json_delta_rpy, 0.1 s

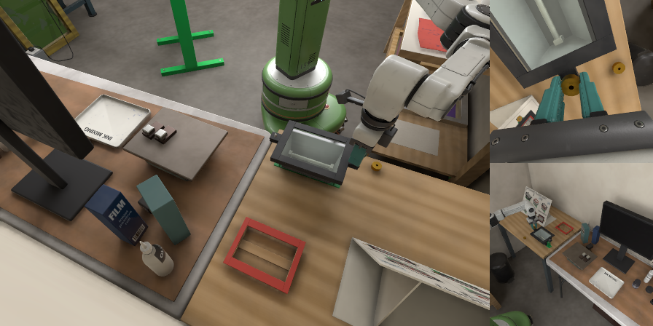R 682 -519 137, 1 0 -100, -29 96 0, 25. Base. Camera 872 -969 692, -49 31 -81, 56 83 -3

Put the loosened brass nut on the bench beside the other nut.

{"arm": {"position": {"x": 0.2, "y": 0.0, "z": 6.6}, "grip": 0.00}}
